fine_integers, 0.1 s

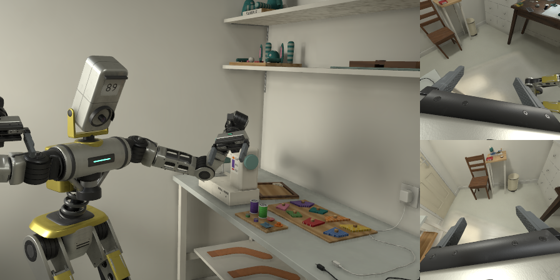R 355 -475 423, 83 -24 -49, -27 -96 2, 110. L 491 236 316, 28 -77 -57, -96 -18 -23, 110. Base. Camera 1348 -985 646, -60 78 -17, 79 61 3
35517,-47524,42294,25693,-3395,14895,11000,49081,23627,31630,17992,-16842,11471,11000,0,0,0

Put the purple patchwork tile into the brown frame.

35413,-47407,42325,25670,-3394,14917,11000,48840,23816,31664,17993,-16840,11515,11000,5,-15,99
